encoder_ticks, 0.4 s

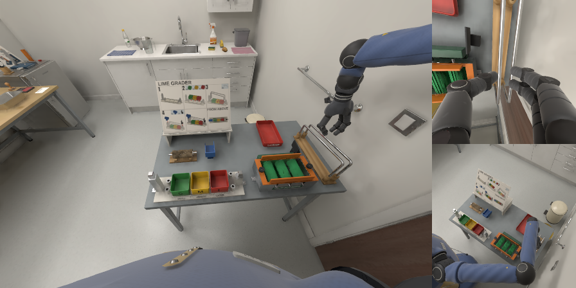R joints 127 47 -142 99 -76 14 -150, 738 -527 236, -8 -22 -97, 21 -96 20, 21, tips 0 -23 177, 15 21 178, -15 21 178. Torso joints 730. Base. Head 6 48. Camera 135 0 744, 67 7 -74, 10 -99 -1
3489,2579,433,3176,1182,2206,346,21,0,-23,177,15,21,178,-15,21,178,730,0,0,2048,2113,2589

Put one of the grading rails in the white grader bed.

3442,2581,434,3169,1213,2177,356,22,0,-23,177,15,22,178,-15,20,178,730,0,0,2048,2112,2588
